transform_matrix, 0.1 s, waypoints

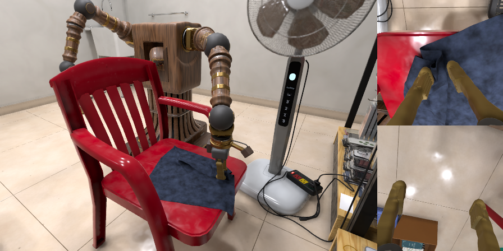R 475 -239 452, 0 0 -100, 0 100 0, 100. L 459 579 395, -15 1 -99, 95 26 -14, 24. Camera 987 797 826, -75 -50 -42, -56 83 0
right matrix: -1.000 0.000 -0.003 0.475 0.000 1.000 0.000 -0.239 0.003 0.000 -1.000 0.452; gripper: 0.100
left matrix: -0.259 0.955 -0.145 0.459 0.964 0.264 0.014 0.579 0.051 -0.136 -0.989 0.395; gripper: 0.024

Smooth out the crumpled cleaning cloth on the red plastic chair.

right matrix: -1.000 0.000 -0.001 0.475 0.000 1.000 0.000 -0.239 0.001 0.000 -1.000 0.453
left matrix: -0.259 0.955 -0.142 0.464 0.964 0.264 0.016 0.577 0.053 -0.133 -0.990 0.425; gripper: 0.027
